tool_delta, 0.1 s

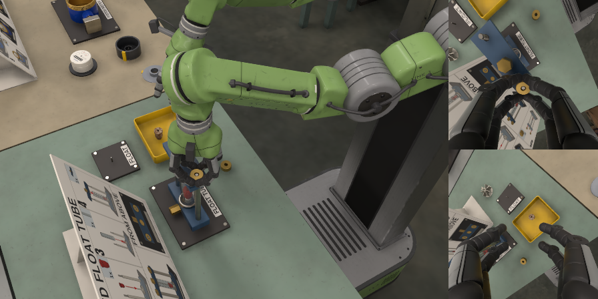R -102 781 776, -34 92 -19, 23 28 93, 54, tips 18 -35 146, 18 35 146, -18 35 147, -18 -35 147. L -35 759 528, 0 100 0, 99 0 -15, 0, tips 19 5 147, 18 -8 147, -18 -6 147, -18 7 147. Base. Camera 962, 2 79 61, 100 -2 0

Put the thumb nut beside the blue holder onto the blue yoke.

R500500500500500500499t500500500i500500500m500500500r500499500 L500500500500500559501t500498498i500504499m500504498r500495497 B500500500
